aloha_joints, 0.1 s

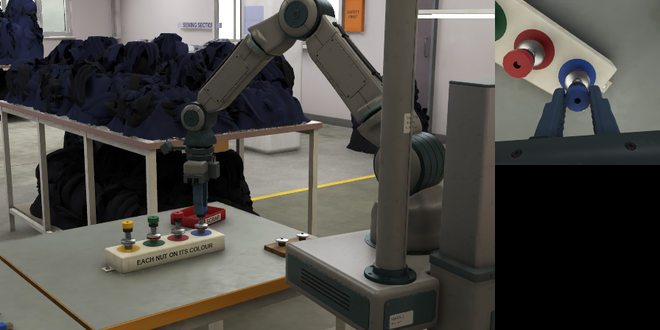R joints -19 37 13 100 -12 44 -11, 521 249 924, 0 -1 -100, 75 -66 1, 24. Torso joints 545. Base. Camera -987 896 1373, 87 -45 -21, -46 -89 0
[-0.330, 0.653, 0.227, 1.749, -0.208, 0.766, -0.192, 0.22, 0.545, 0.000, 0.000, 0.000]

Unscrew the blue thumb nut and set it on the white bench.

[-0.236, 0.670, 0.354, 1.745, -0.310, 0.787, -0.602, 0.00, 0.545, 0.000, 0.000, 0.000]
